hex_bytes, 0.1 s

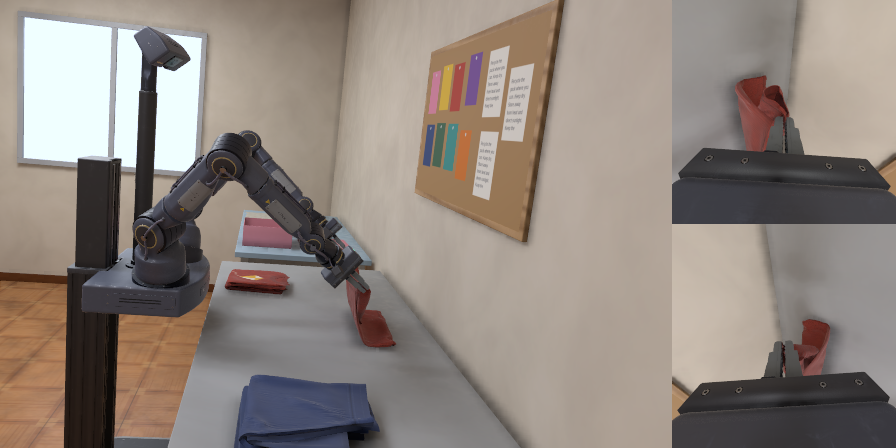R 119 428 1546, 70 63 34, -65 76 -6, 4. L 75 428 1994, 75 63 -20, 65 -76 6, 3. Base. Camera 642, 2 16 99, 100 -10 0

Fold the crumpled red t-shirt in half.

7F78CB7F17DC816817FFF7FB7367FA834811804FFF800800800
